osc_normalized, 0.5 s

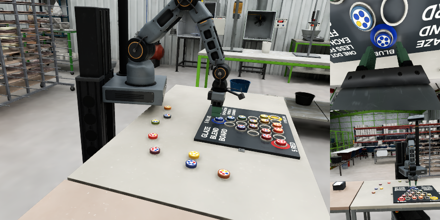R 435 -118 54, 0 0 -100, -25 -97 0, 52. Base. Camera 253 -1229 464, -5 94 -35, 100 7 4

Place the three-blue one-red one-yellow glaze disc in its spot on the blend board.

[-0.524, 0.107, 0.004, 0.000, 0.000, 0.000, -0.11, 0.000, 0.000, 0.000]
